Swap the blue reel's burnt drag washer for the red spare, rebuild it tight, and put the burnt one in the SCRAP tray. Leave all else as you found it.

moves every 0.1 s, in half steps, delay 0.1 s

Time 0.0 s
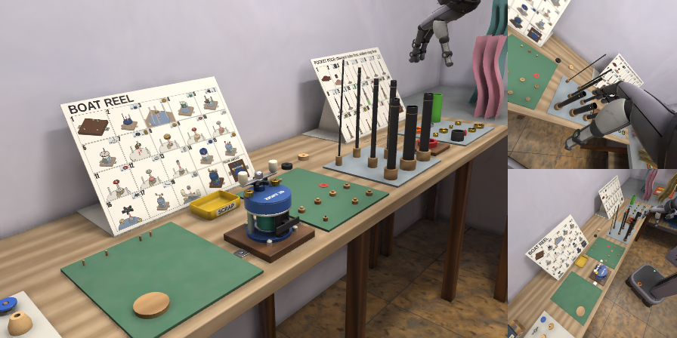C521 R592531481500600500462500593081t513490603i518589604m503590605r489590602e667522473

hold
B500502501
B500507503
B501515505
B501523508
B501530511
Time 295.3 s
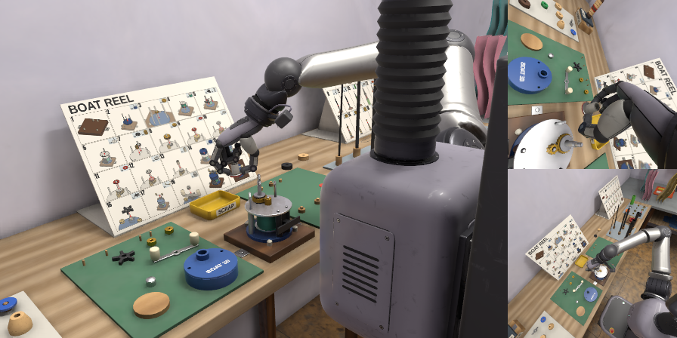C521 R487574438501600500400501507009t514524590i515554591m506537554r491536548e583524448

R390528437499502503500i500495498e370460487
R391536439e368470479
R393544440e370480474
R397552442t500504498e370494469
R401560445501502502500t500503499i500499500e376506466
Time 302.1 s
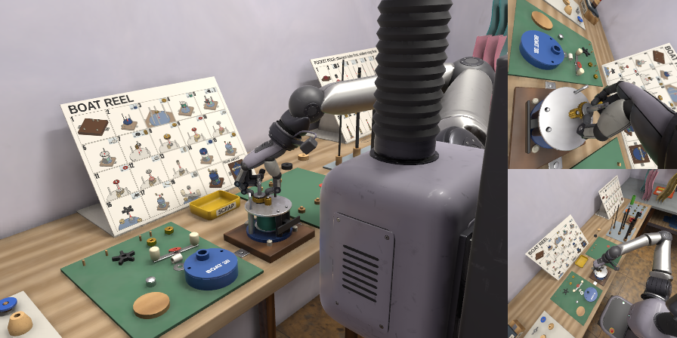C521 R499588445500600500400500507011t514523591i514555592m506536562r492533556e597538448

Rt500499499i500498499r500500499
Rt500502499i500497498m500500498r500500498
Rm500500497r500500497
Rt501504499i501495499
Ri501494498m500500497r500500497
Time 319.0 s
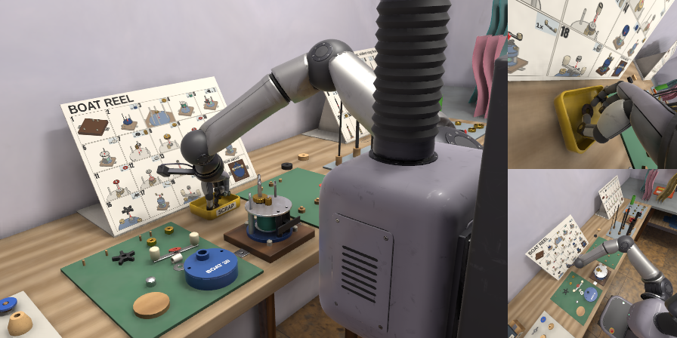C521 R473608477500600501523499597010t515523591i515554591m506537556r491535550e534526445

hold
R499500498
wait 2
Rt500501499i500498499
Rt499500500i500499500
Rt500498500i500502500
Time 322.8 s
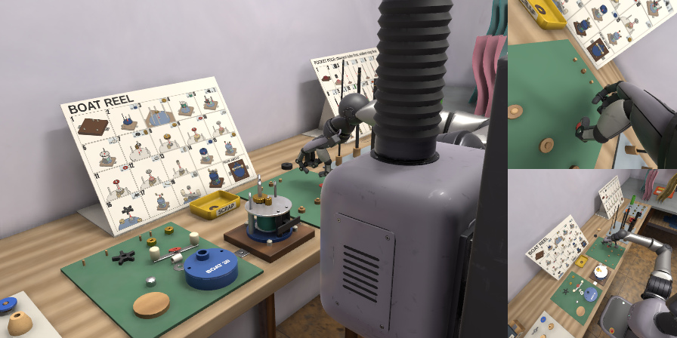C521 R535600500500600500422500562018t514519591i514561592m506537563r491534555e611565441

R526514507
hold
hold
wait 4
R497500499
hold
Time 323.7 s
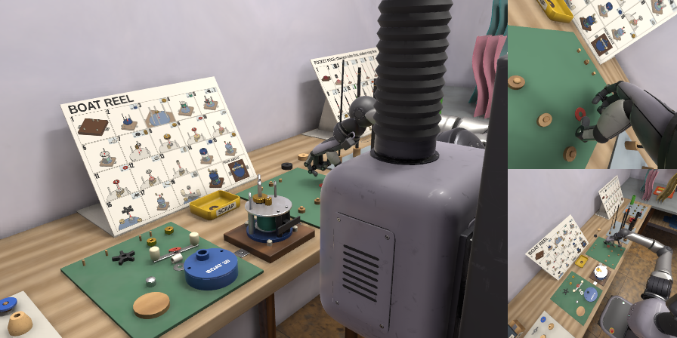C521 R539603501500600500419500558018t514519591i514561592m506537563r491534555e613567438

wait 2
R500500500
R501502502500498500500
R501506502e499492503
R500508500e501488502
R500510500
R500512500
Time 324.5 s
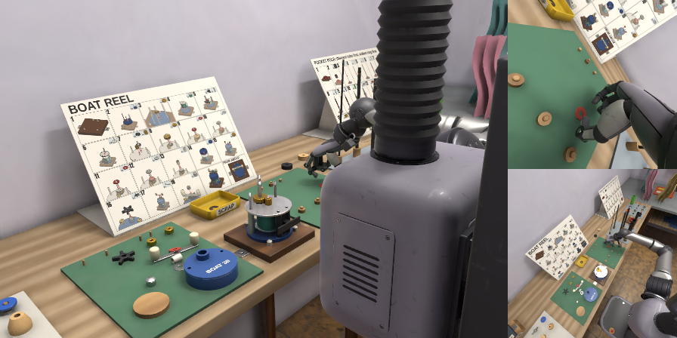C521 R540604502500600500418500558018t514519591i514561592m506537563r491534555e613566439

R499512498
R499512498
R499512498
R499512498
R499512498
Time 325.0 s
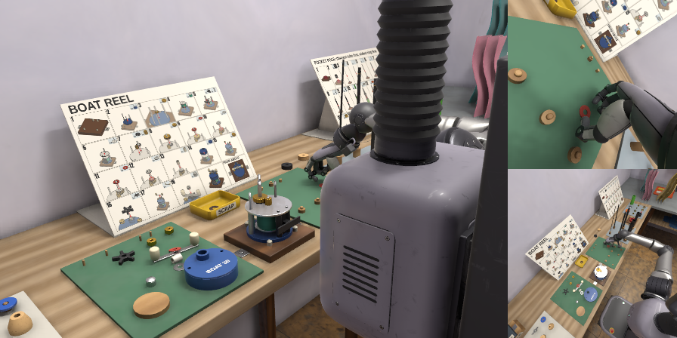C521 R540607502500600500418500558018t514519591i514561592m506537563r491534555e613566439

R499512498
R499510498
hold
R499498498
Rt499500500
hold
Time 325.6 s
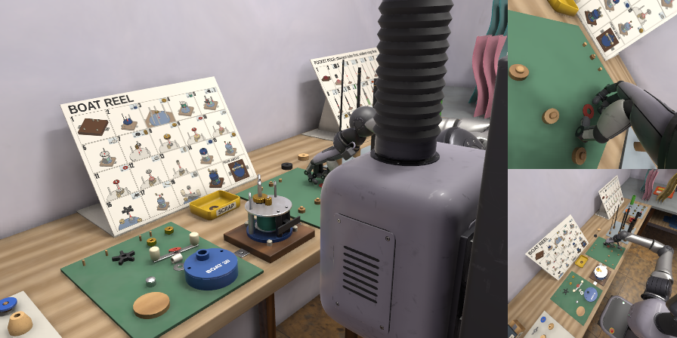C521 R540608502500600500418500558018t514519591i514561591m506537563r491534555e613566438

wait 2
Ri499499501
Rt501505500i500493500
R498500501i500495500
Ri501495500
Ri501495500
Rt500501500
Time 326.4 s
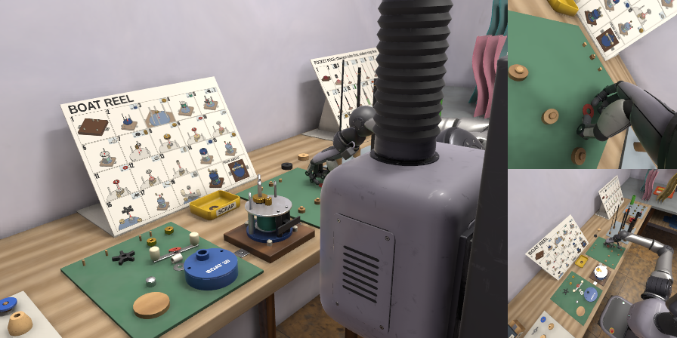C521 R539608502500600500418500558011t514523591i514555592m506537563r491534555e613566439

Rt500498499i500499499
Rt500502498i500498498m500500498r500500499
R499500498m500500497r500500497
R499498498t500504499i500497500
Rt500502499i500497500m500500497
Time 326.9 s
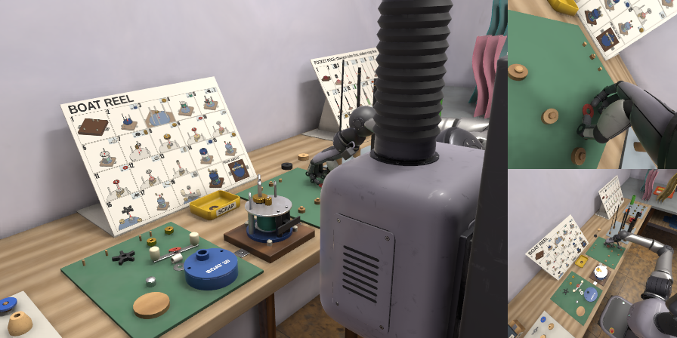C521 R540608502500600500418500558011t514522590i515554591m506537561r491534554e613566439

Rm500500497r500501498
hold
Rt500501499
hold
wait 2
R499488498
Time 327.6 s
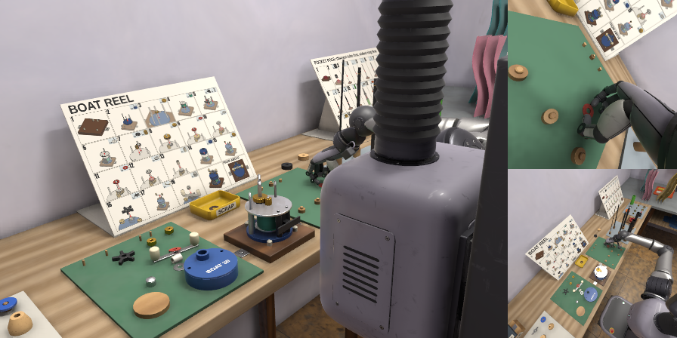C521 R540608502500600500418500558010t514523590i515554592m506537557r491535551e613566439

R499474498
R494450492500494500500
R487434482498488501500
R474424466498482501500
R464424451500480500500
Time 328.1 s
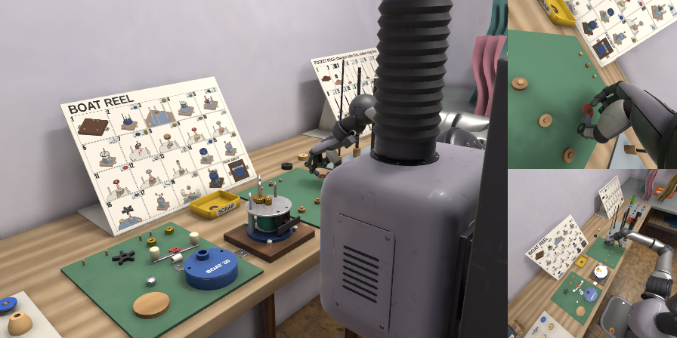C521 R538600500500600500416500554010t514523590i515554592m506537557r491535551e613565439

R455430438500480500500
R450436431500480500500
R445444427500480500500
R443450423500480500500
R442456421500480500500t501502499i501496498m500500499r500500499
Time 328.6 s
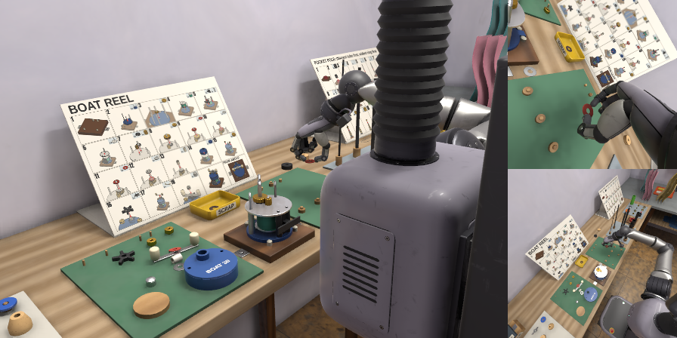C521 R528586486500600500409500541010t514523590i515554592m506537557r491535551e612561441

R443460419498480501500
R441464418500480500500t500503499i501495498m500500498r500500498
R440466416500480500500i501494497m500500498r500501498
R440470416500480500500i501495498
R440474416498480501500m500501498
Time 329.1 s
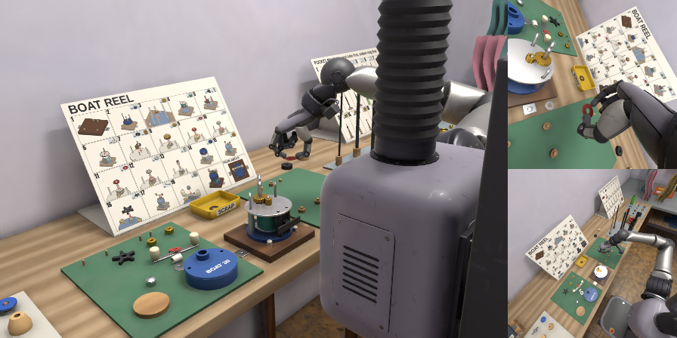C521 R516577469500600500404500527010t514523591i515554592m506537555r491535549e608553443

R440478416498480501500r500500499
R441482418498480501500t500502499i500496498
R447486426498480501500t500503499i500495498
R454492436500482500500i500496498m500500501
R463502449500488500500t501502499r500500501
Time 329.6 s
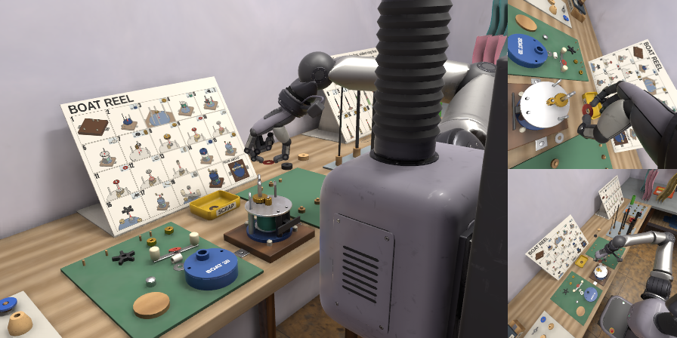C521 R504573451500600500401500512010t514523591i515554592m506538553r491536548e601540446

R472508463t501501499i501497499m500499502
R484508477m500499502r500499502
Rt500501499r500499502
Rm500500502
hold
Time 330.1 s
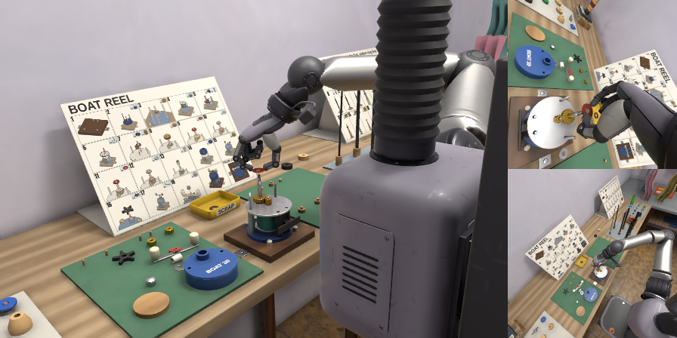C521 R499575445500600500400500508010t515523591i515554592m506537556r491535550e597535447

hold
hold
R499500498500498500500
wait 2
R499500498
R499504498
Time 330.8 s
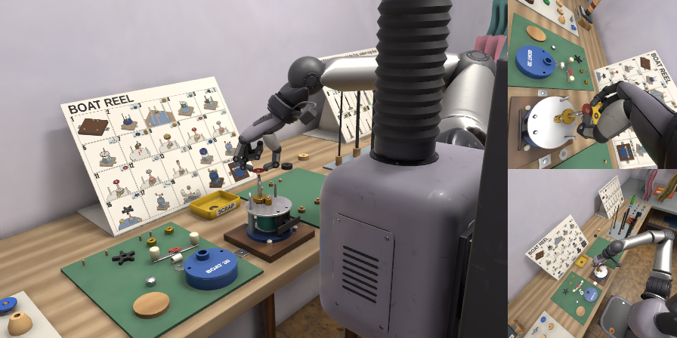C521 R499575445500600500400500507010t515523591i515554592m506537557r491535550e597535447

R499510498
R499512498
R499514498
R499512498
R499514498
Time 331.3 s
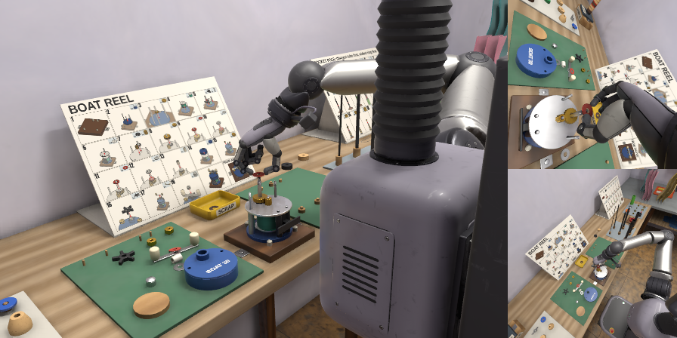C521 R499577445500600500400500507010t515523591i515554592m506537557r491535550e597535447

R499512498
R499514498
R499512498
R499512498
R499512498
